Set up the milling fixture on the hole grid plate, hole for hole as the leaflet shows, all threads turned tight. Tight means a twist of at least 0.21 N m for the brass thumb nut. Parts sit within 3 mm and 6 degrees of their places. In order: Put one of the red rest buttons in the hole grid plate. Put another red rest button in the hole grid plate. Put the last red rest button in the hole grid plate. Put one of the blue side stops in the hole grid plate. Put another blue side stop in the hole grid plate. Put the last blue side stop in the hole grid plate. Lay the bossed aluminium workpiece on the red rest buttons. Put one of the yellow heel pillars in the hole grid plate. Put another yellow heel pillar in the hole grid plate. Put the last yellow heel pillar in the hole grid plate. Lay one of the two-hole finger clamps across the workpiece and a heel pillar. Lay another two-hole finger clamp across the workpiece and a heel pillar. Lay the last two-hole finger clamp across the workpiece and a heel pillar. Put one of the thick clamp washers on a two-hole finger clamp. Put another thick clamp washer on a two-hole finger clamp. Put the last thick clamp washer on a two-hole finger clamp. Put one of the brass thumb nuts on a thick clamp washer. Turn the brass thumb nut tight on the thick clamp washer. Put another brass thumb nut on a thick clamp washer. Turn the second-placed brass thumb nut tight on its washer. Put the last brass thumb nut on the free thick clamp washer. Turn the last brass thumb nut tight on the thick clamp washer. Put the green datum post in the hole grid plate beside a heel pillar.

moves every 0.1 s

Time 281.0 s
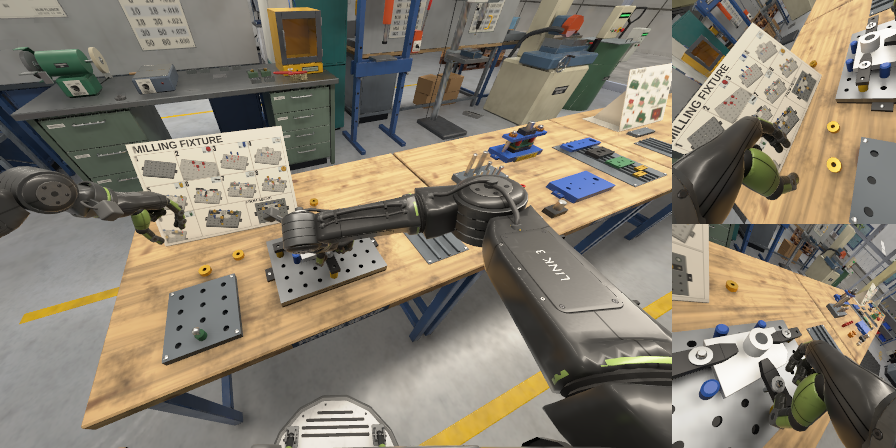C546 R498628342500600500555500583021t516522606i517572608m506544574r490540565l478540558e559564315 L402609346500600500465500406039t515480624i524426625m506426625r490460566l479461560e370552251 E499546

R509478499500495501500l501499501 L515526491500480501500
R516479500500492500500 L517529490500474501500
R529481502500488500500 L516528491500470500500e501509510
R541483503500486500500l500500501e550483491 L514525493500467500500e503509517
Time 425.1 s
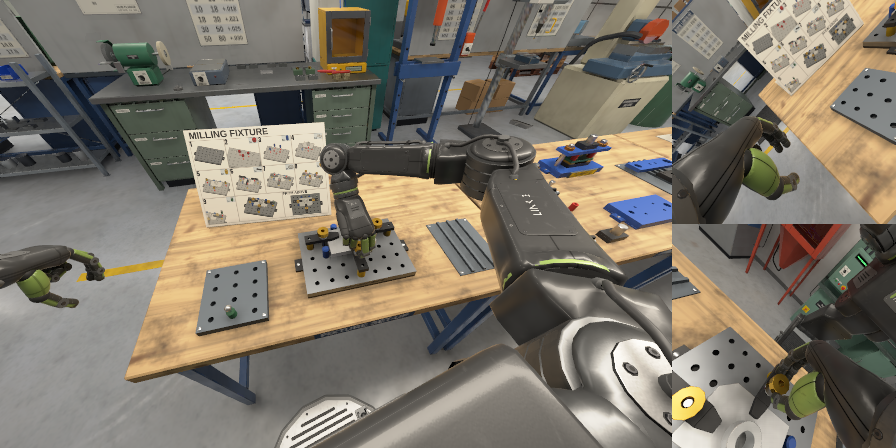C546 R517621343500600500539500408024t515526624i524566625m506565625r490543556l478541551e568557334 L380605307500600500495500400039t515480624i524426625m506426625r490460566l479461559e370555207 E477546

hold
hold
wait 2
Rt500515496
hold
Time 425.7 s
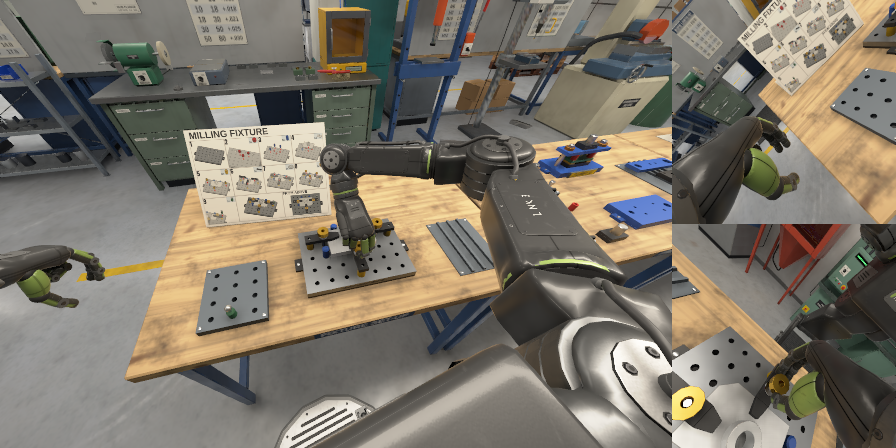C546 R516621343500600500539500408024t514526624i524566625m506565625r490543556l478541551e568557334 L380605307500600500495500400039t515480624i524426625m506426625r490460566l479461559e370555207 E477546

hold
R501500499
R500501499
R499502499
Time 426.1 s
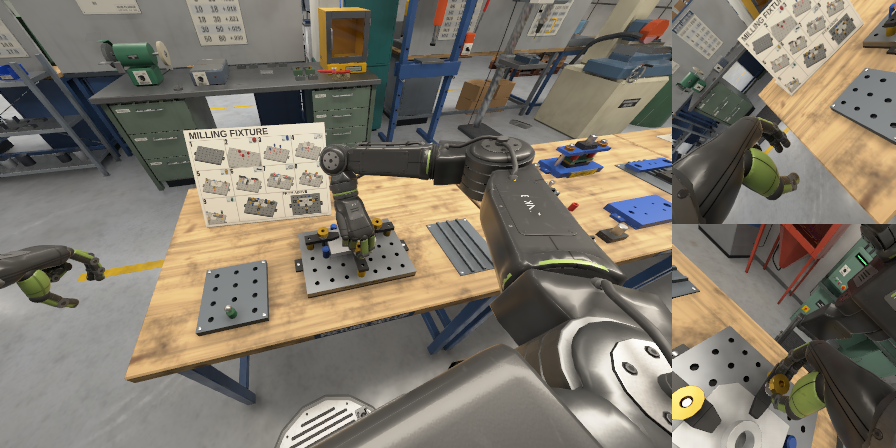C546 R516622343500600500539500408024t514526624i524566625m506565625r490543556l478541551e568557334 L380605307500600500495500400039t515480624i524426625m506426625r490460566l479461559e370555207 E477546

R499503498
R500503498
R501503499
R501499499
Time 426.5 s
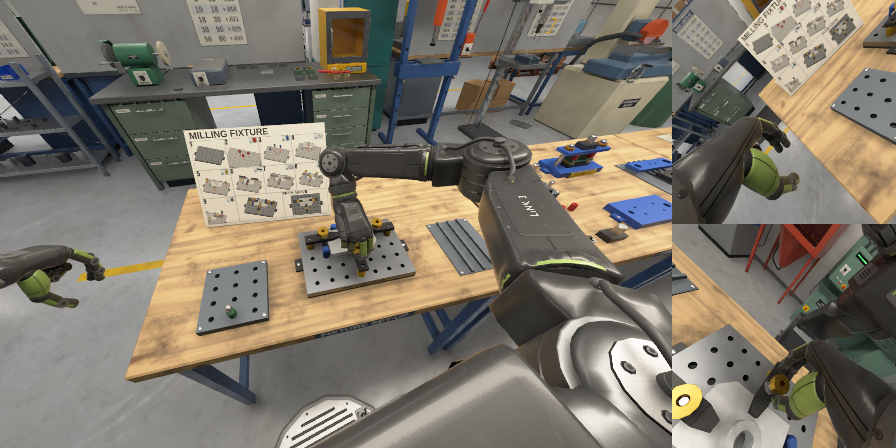C546 R516623343500600500539500408024t513526624i524566625m506565625r490543556l478541551e568558334 L380605307500600500495500400039t515480624i524426625m506426625r490460566l479461559e371555207 E477546

Rt503515496
hold
hold
hold
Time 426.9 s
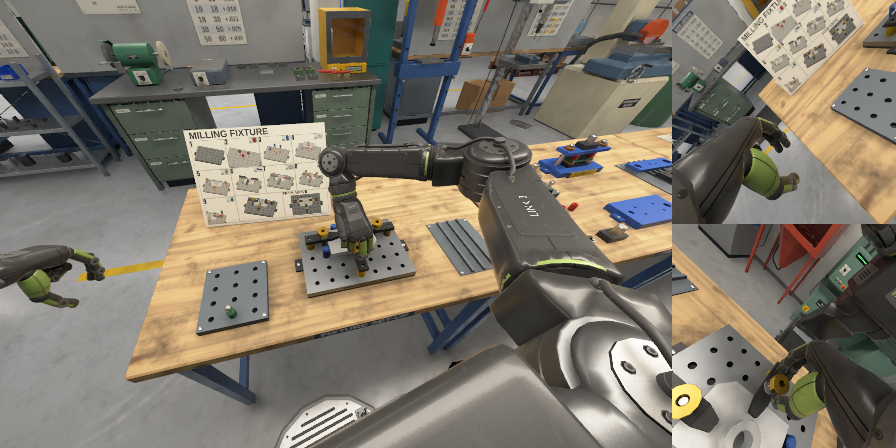C546 R516622343500600500539500408024t514526624i524566625m506565625r490543556l478541551e568558334 L380605307500600500495500400039t515480624i524426625m506426625r490460566l479461559e371555207 E477546

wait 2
R502501500
R502502500
R502503500
R502504500
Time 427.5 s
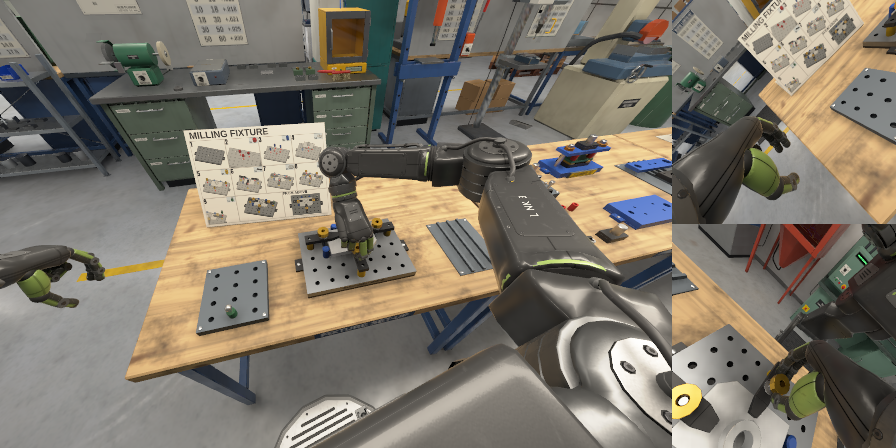C546 R516623343500600500539500408024t514526624i524566625m506565625r490543556l478541551e568558334 L380605307500600500495500400039t515480624i524426625m506426625r490460566l479461559e371555207 E477546

R502499500
hold
hold
hold
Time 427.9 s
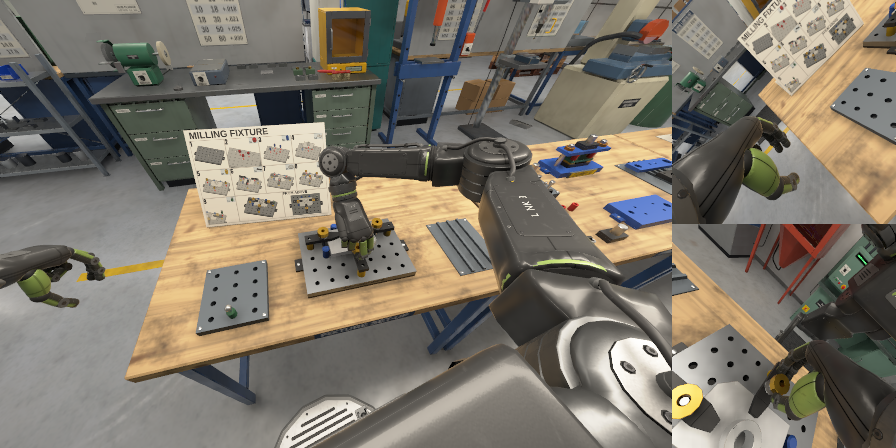C546 R516622343500600500539500408024t514526624i524566625m506565625r490543556l478541551e568558334 L380605307500600500495500400039t515480624i524426625m506426625r490460566l479461559e371555207 E477546

hold
hold
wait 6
R501500499500500501500
R502501499
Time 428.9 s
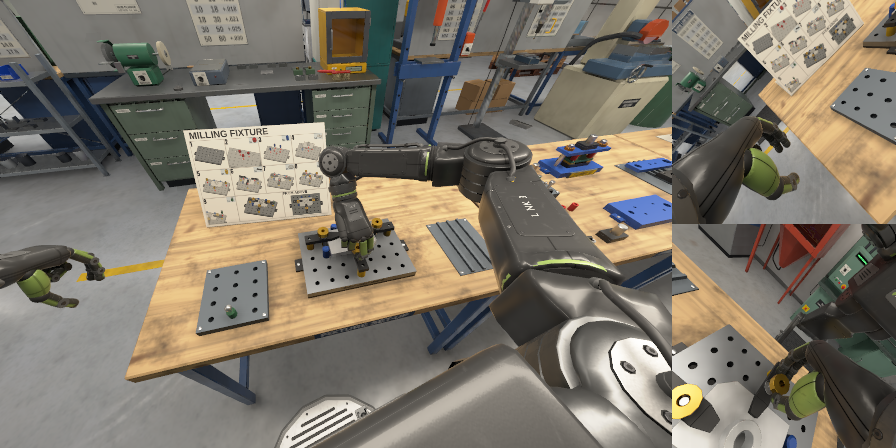C546 R516622343500600500539500408024t514526624i524566625m506565625r490543556l478541551e568558334 L380605307500600500495500400039t515480624i524426625m506426625r490460566l479461559e371555207 E477546

R502502500500500501500
R502503500
R501499499
R502499500
